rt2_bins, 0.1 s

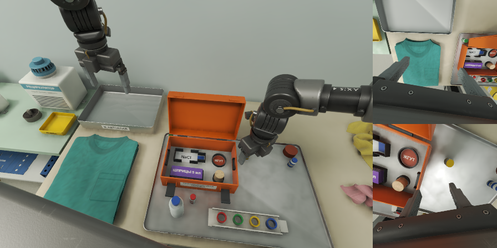R 503 -93 114, 0 0 -100, 69 -72 0, 63. L 495 395 321, 0 0 -100, 0 -100 0, 110. Base. Camera 124 23 688, 61 19 -77, 30 -95 0

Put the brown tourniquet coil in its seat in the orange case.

0 140 112 126 127 127 100 109 128 128 128 128 128 128 0 128 128 128
